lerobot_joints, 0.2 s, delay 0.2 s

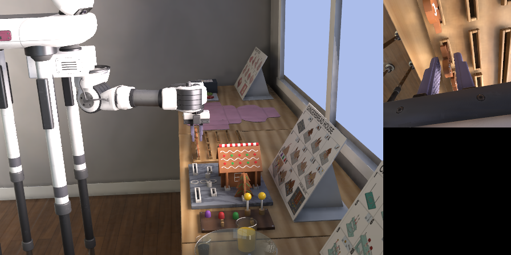R joints 22 91 -97 113 -91 83 0, 614 253 858, -1 0 -100, 100 2 -1, 22. Torso joints 642. Base. Camera 589 -1731 1529, 0 95 -30, 100 -1 -4
{"j1.pos": 22.4, "j2.pos": 91.4, "j3.pos": -97.0, "j4.pos": 113.4, "j5.pos": -91.2, "j6.pos": 82.9, "j7.pos": -0.2, "grip.pos": 20, "t1.pos": 641.5, "forward.pos": 0.0, "left.pos": 0.0, "turn_left.pos": 0.0}

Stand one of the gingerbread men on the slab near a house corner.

{"j1.pos": 22.4, "j2.pos": 91.1, "j3.pos": -97.4, "j4.pos": 113.3, "j5.pos": -91.7, "j6.pos": 82.6, "j7.pos": -0.2, "grip.pos": 13, "t1.pos": 641.5, "forward.pos": 0.0, "left.pos": 0.1, "turn_left.pos": 0.0}
